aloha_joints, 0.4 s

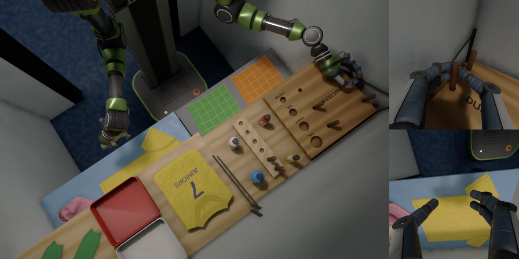R joints 28 -17 114 145 78 63, 320 -419 202, 0 0 -100, 0 100 0, 60, tips 0 -39 145, 12 38 146, -12 38 146. L joints 29 11 91 58 -41 42, 697 504 407, 79 56 -25, 58 -82 0, 10, tips 0 15 145, 12 -13 147, -12 -13 146. Torso joints 769. Base. Camera 664 -231 1376, -16 10 -98, 57 82 0
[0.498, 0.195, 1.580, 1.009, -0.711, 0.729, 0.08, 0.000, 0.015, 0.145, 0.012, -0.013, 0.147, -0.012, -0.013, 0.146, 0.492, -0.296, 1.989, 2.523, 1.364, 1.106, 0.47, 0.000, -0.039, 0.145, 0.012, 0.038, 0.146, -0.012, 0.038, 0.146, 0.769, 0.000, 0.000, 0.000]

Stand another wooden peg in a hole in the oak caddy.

[0.498, 0.193, 1.550, 1.041, -0.695, 0.686, 0.00, 0.000, 0.002, 0.141, 0.012, -0.001, 0.143, -0.012, -0.003, 0.143, 0.492, -0.296, 1.989, 2.523, 1.364, 1.106, 0.47, 0.000, -0.039, 0.145, 0.012, 0.037, 0.147, -0.012, 0.037, 0.147, 0.769, 0.000, 0.000, 0.000]
